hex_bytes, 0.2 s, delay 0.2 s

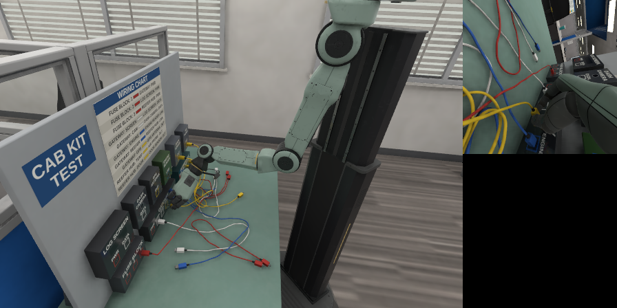R -217 761 799, -58 81 9, -16 0 -99, 2, tips 21 42 148, 23 71 150, 8 54 75, -13 52 67. Base. Camera 816, 2 53 85, 100 -4 0

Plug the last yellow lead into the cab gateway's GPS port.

7C980181D800800800FEC800800800800800800800800800800800800800800800
